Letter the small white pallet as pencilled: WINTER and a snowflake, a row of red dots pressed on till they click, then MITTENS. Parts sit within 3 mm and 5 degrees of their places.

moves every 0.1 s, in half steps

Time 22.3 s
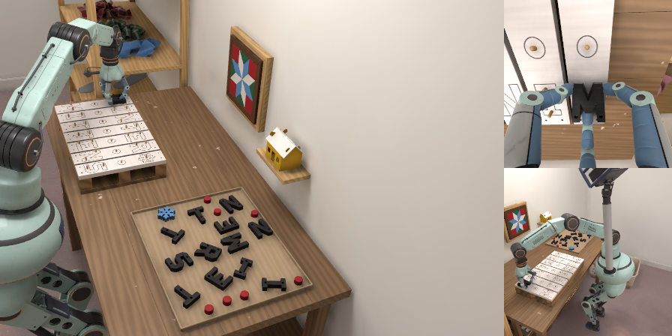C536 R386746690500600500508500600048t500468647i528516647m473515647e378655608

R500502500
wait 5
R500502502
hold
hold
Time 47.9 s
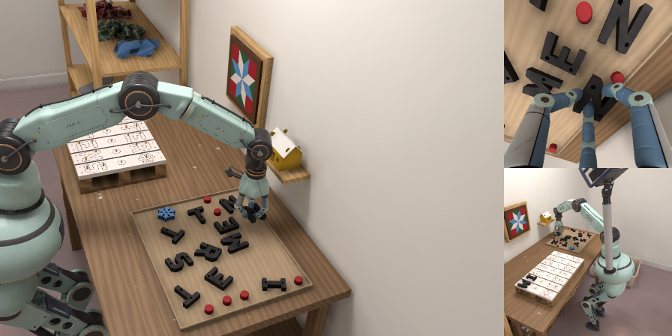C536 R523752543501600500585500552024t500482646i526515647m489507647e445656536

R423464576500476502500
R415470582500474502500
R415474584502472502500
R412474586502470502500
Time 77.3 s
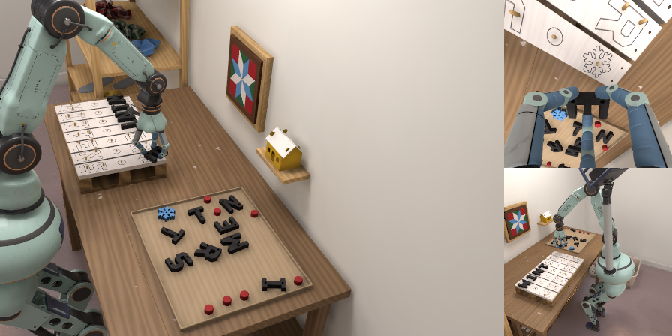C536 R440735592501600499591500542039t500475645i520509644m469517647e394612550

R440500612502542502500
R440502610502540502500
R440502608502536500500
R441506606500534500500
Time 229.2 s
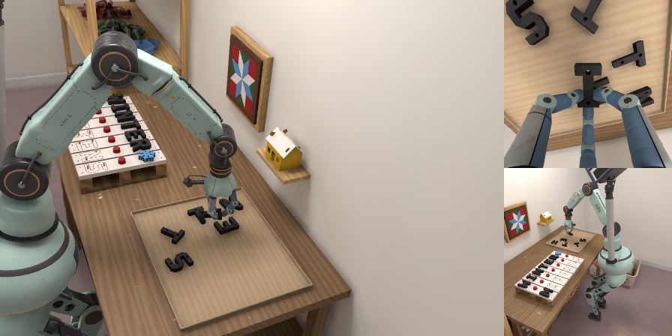C536 R498744530501600500536500593015t500486646i513508646m485509646e434622517

R410486585500494502500
R411484583502494502500
R413484584502494500500
R411484583502492502500
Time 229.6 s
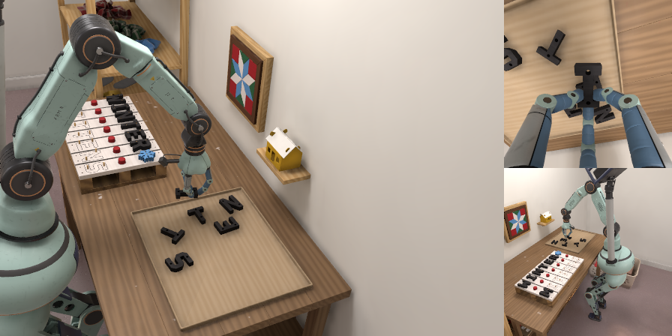C536 R478740549501600500531500595015t500486646i513508646m485509646e422616522

R411484583502492502500
R410486585500494502500
R412486586500494502500
R412486588502492502500
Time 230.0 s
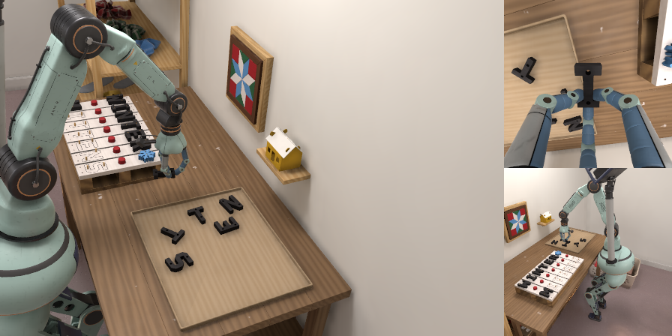C536 R458737568501600499526501596015t500486646i513508646m485509646e412612526

R410488585502494502500
R410492585502494502500
R412494588502494500500
R412498586502492500500
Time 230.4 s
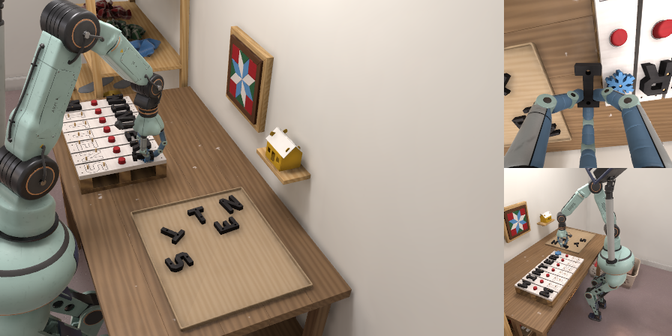C536 R438735587501600500521500598015t500486646i513508646m485509646e407612531

R410500587502492502500
R412500586500494502500
R410500589500494502500
R410500589502494502500
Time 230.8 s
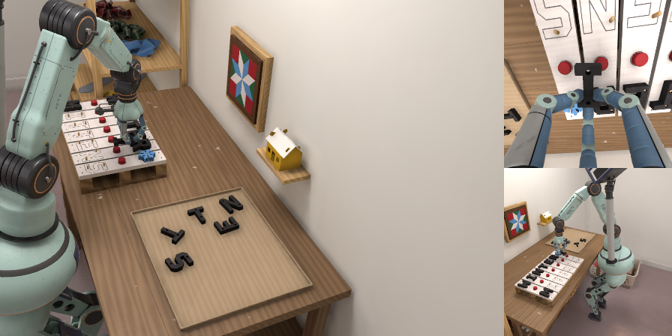C536 R418735606501600499516501599015t500486646i513508646m485509646e402615541

R410500587502494502500
R410500585502494502500
R412500588502494500500
R410500589502494500500
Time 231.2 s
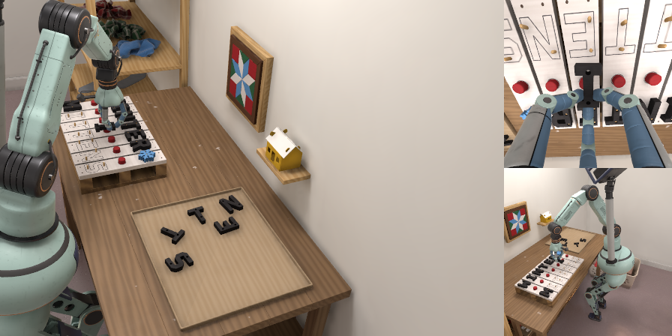C536 R398735625500600500512500599015t500486646i513508646m485509646e396621554

R410502585502494502500t500507497i491495496
R410500585i490494495
R410502585500496500500
R411504583500494500500
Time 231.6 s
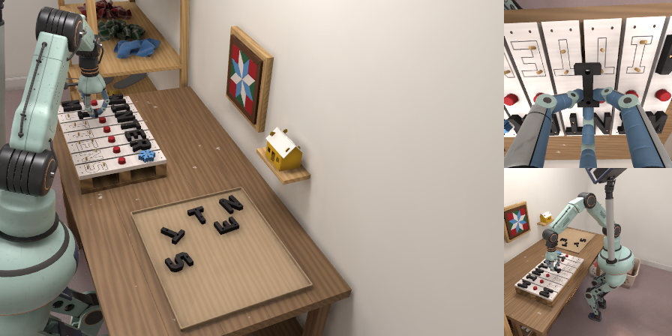C536 R378735644500600499508501600015t500485646i513507646m485509646e386631568

R418510577
R433518566502498500500
R454524545502498500500
R475524523
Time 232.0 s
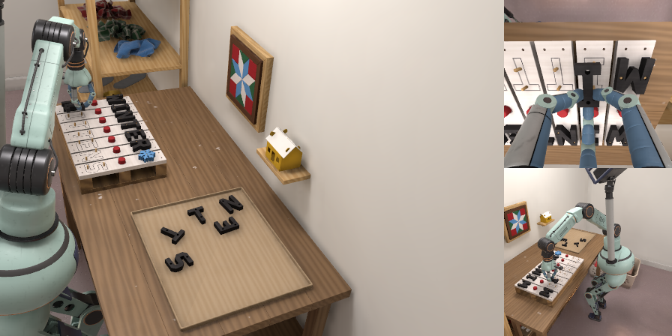C536 R363738658501600499506501600015t500485646i513507646m485509646e378643578

R492518509t499507497i492496496m509495496
R500508502t499505498i493497497m508496497
hold
hold
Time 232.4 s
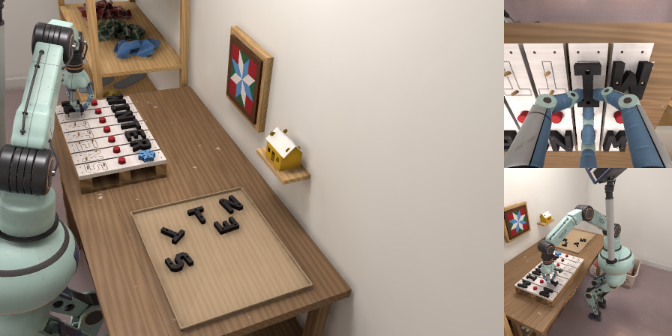C536 R362741659500600500506500600016t500485646i513508646m485509646e377645580

hold
R502502500
R504506503502500500500
R504510503502502498500
R502510500
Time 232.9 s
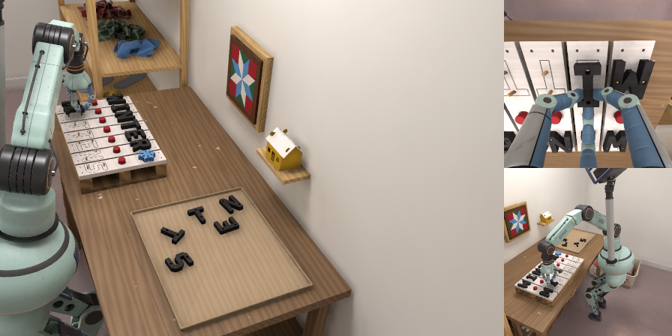C536 R363742659501600501506499600016t500485646i513508646m485509646e377645580

R500510500
R500510500
R502510500
R500508500
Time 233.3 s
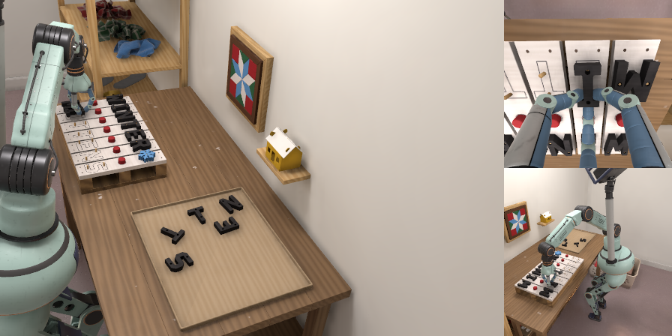C536 R363744659501600501507499600016t500485646i513508646m485509646e377646580

R500508500
R500510500
R500510500
R500506500
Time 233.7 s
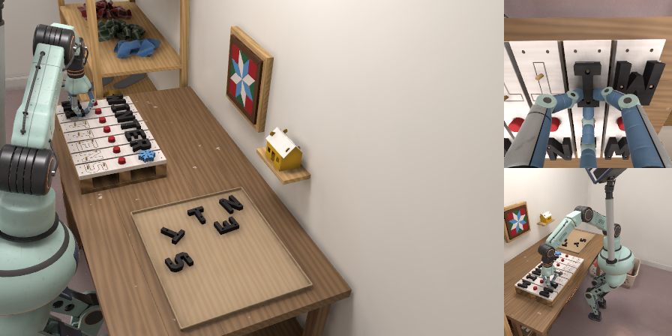C536 R363746659501600501507499600016t500485646i513508646m485509646e377647581

Rm508495496
hold
hold
Rt500504498i495498498m506496497
Rt500501499i499499499m502499499
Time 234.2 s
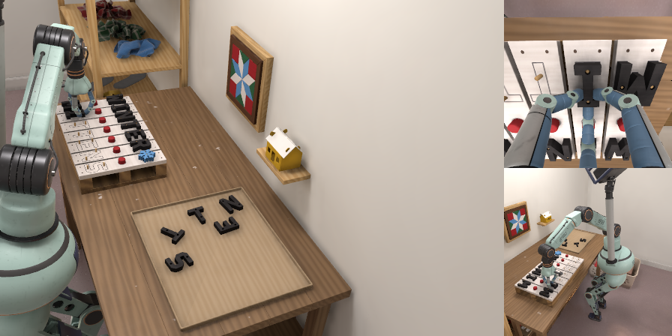C536 R363746659501600501507499600016t500485646i514508646m485509646e377647581

Rt500499500i501501500m499501500
Rt500497500i503502500m497502500
Rt500494500i504503500m495503500
Rt500490500i507505500m493504500
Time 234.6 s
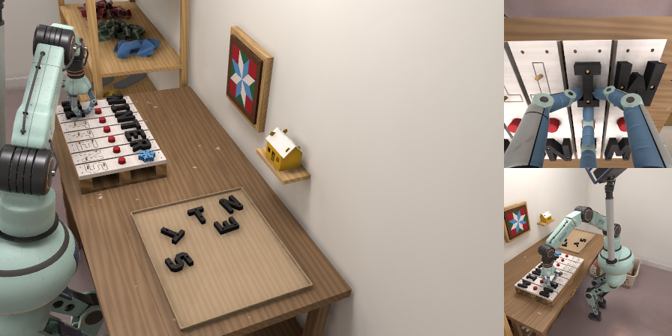C536 R363746659501600501507499600025t500480646i517510646m481511647e377647581

Rt500493500i506503500m496502500
Ri504502500
hold
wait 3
R500498500
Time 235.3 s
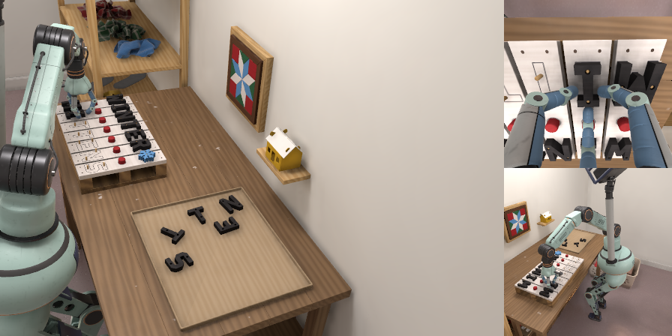C536 R363746659501600501507499600035t500475646i522512646m478513647e377647581

R500488500
R502474498
R506460493500502500500
R514456481500504500500
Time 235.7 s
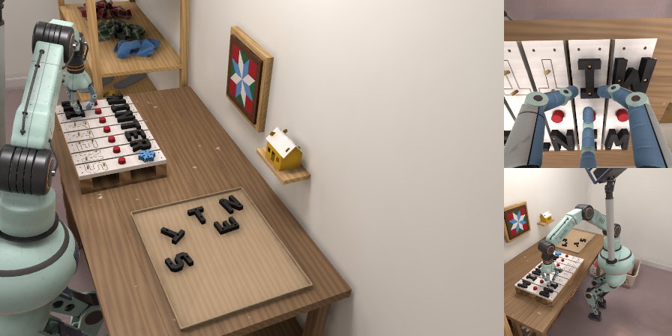C536 R364740658501600501508499600035t500475646i522512646m478513647e378644579

R536462454500508500500
R558474430500510500500
R572484413500512500500
R575494405498516502500
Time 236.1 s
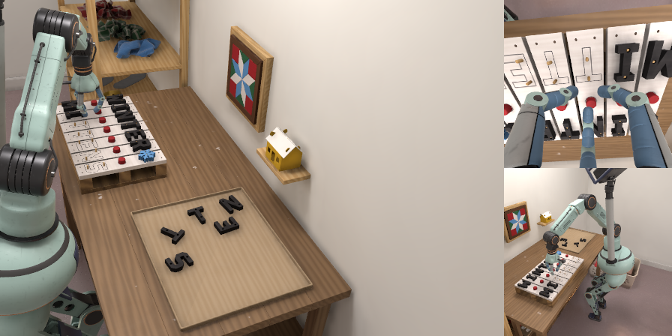C536 R377735642501600502516498599035t500475646i522512646m478513647e385631568

R578500400498518502500
R576500402498518500500
R576500403498518500500
R577502404498518500500
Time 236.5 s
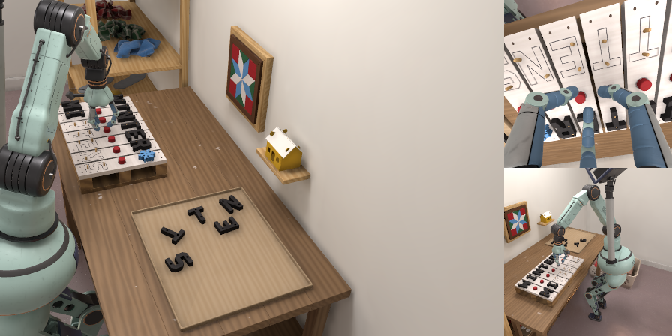C536 R394735620500600501530499595035t500475646i522512646m478513647e394619552

R577502404498520500500
R577500404498520500500
R577500404498520500500
R578502402498522500500
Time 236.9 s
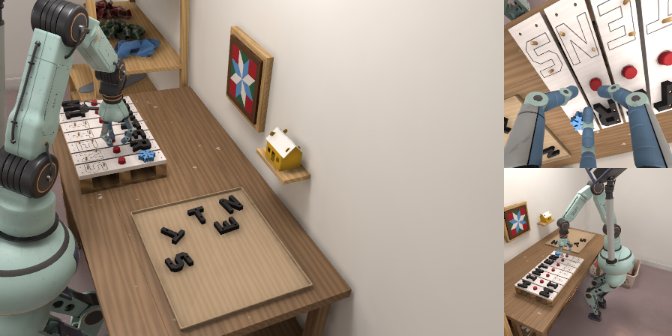C536 R411735598500600501544499590035t500475646i522512646m478513647e399612537

R577502404498522498500
R577502404498520498500
R578504402498520500500
R577508406498522500500
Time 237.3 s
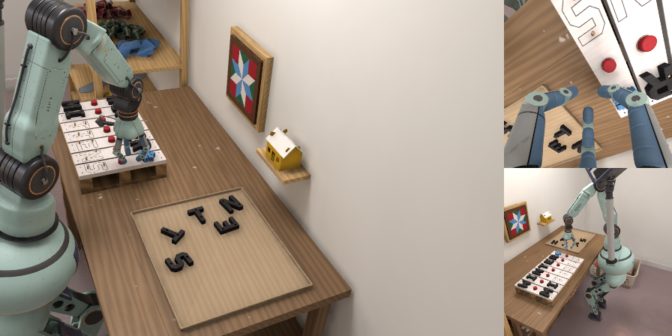C536 R428736577500600501558499581035t500475646i522512646m478513647e401609525

R579514404498522500500
R579520406498520500500
R577528406498520500500
R577532406498520498500
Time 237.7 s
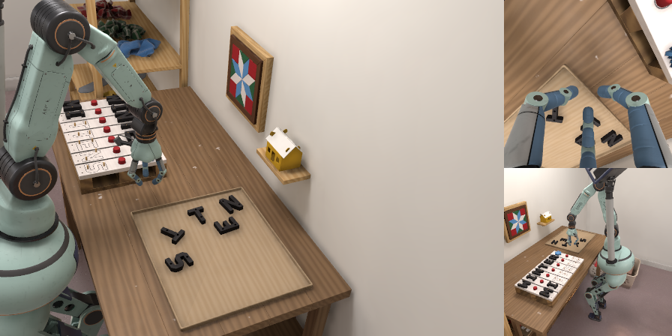C536 R445741555499600501570500571035t500475646i522512646m478513647e405608520

R579534408496518497500
R579534408496516499500
R578536410498516500500
R574538409498514498500
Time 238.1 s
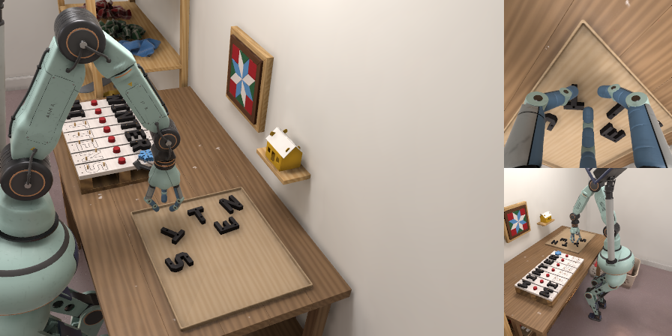C536 R461749535499600501579501562035t500475646i522512646m478513647e416612518

R563540423498512498500
R551538441498508498500
R534532464498506498500
R516524483
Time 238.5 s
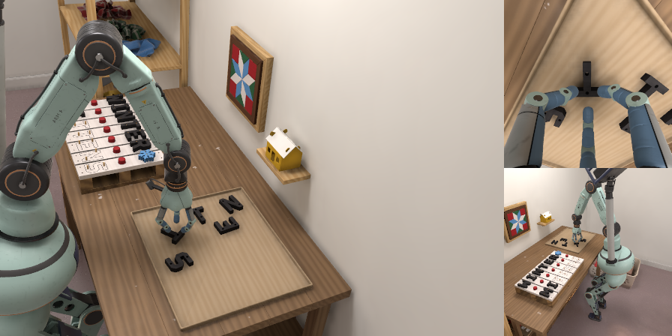C536 R470756523500600500582500557035t500475646i522512646m478513647e427617516

hold
R502504498
R500502500500500500500
hold
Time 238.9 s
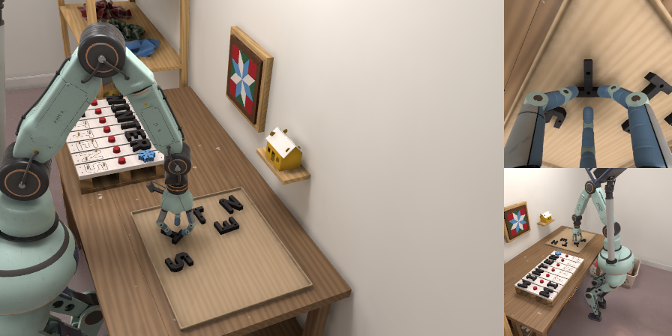C536 R471757523500600500582500557035t500475646i522512646m478513647e429618516

hold
R502508502
R502518502500498500500
R502524502
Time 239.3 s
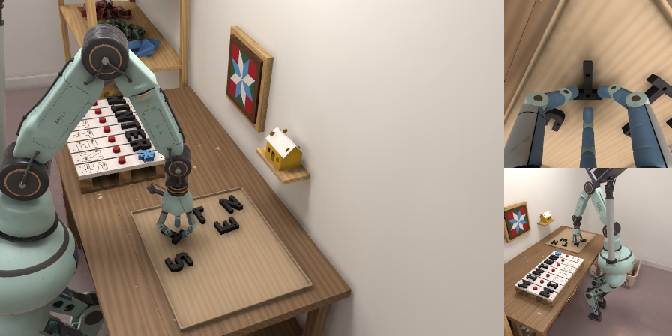C536 R471760523500600500582500557035t500475646i522512646m478513647e430619516

R500526500
R500520500
R500512500
R500508500
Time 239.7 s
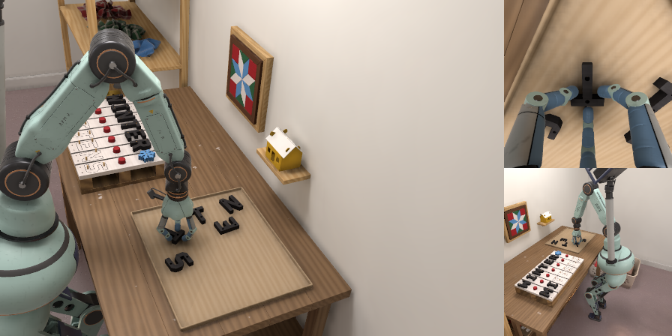C536 R471764523500600500582500557035t500475646i522512646m478513647e434622517

hold
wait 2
Rt500505500i496498500m504497500
hold
Rt500505500m504497500
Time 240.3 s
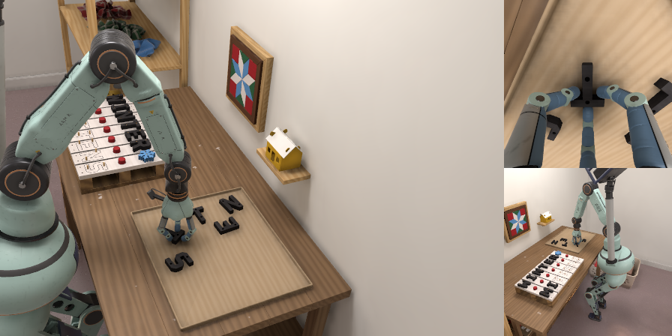C536 R471764523500600500582500557029t500478646i520511646m481511647e434622517

Rt500505500i496498500m505497500
Rt500505500i496498500
Rt500505500i496498500m505498500
Rt500499500i496498500m500500499
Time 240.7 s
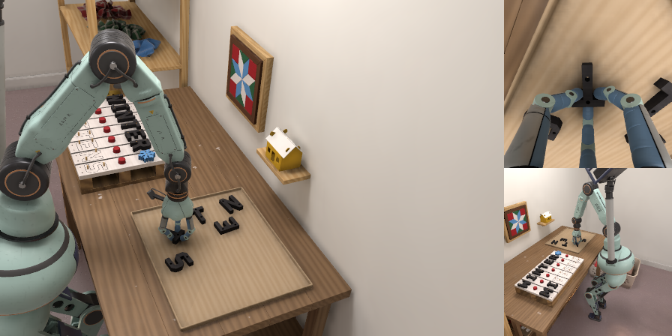C536 R471764523500600500582500557020t500483647i516509647m484510647e434622517

Ri496498500
Ri495497500m500499499
Ri497499500
Rt500504499i496498498m505497498
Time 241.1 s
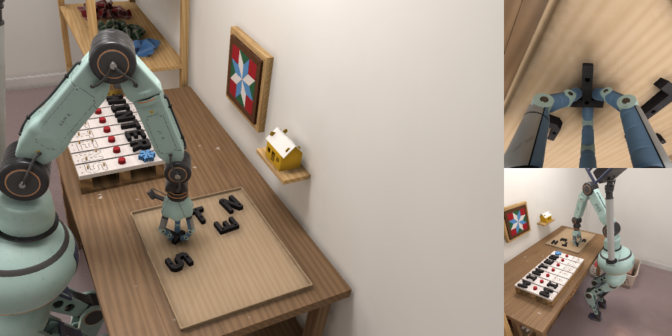C536 R471764523500600500582500557020t500481647i513507647m482510647e434622517

Rt500508497i493496495m510495496
Rt500510496i489494493m512494494
Rm512494494
Rt500505498i494497497m508495497
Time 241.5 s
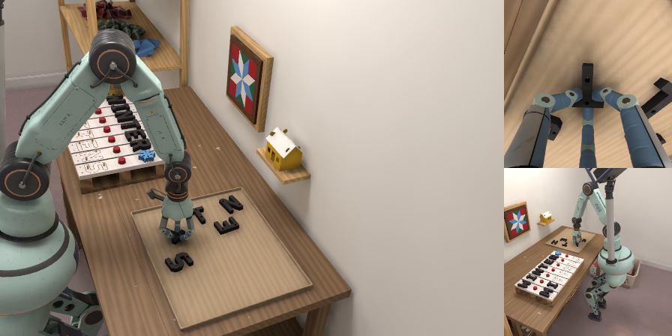C536 R471764523500600500582500557016t500484646i512506646m484509646e434622517

hold
hold
Ri493497497m508495496
hold
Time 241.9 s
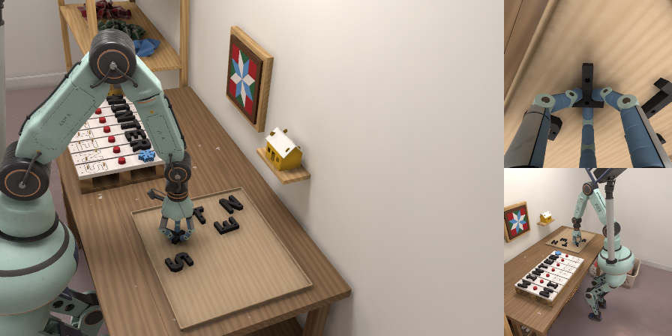C536 R471764523500600500582500557017t500484646i512507646m484509647e434622517

hold
hold
hold
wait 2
R500492500
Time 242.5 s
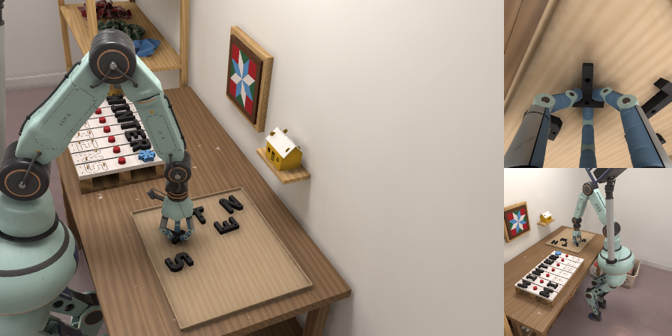C536 R471764523500600500582500557017t500483646i512507646m484509647e434622517

R500482500
R495468503
R491452512500496500500
R475444530500492500500
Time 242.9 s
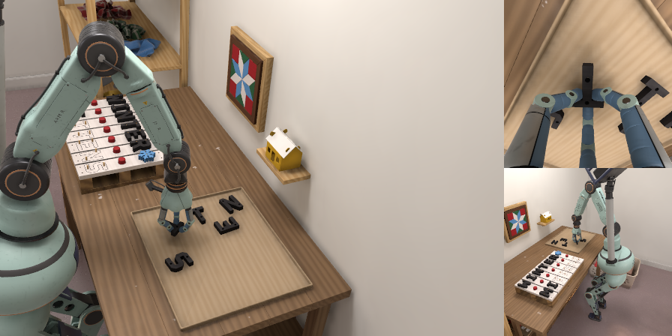C536 R470755525500600500581500559017t500483646i512507646m484509647e428618516

R454446554500490502500
R437452575500488502500
R429458585500484500500t500506497i491497496m510494495
R424464588500482500500t500507497i490497495m511494494
